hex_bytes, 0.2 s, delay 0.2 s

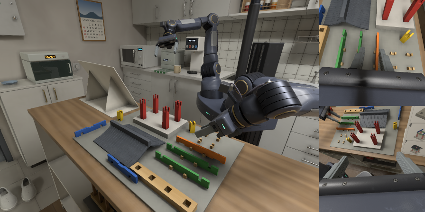R 34 67 974, -17 65 -74, -91 19 38, 110. L 143 272 443, -56 67 49, 66 0 75, 32. Base. Camera 1269, 0 38 92, 100 -1 0

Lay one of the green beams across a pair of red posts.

8008008008008008000007A07938707FE7F6803B53800800800
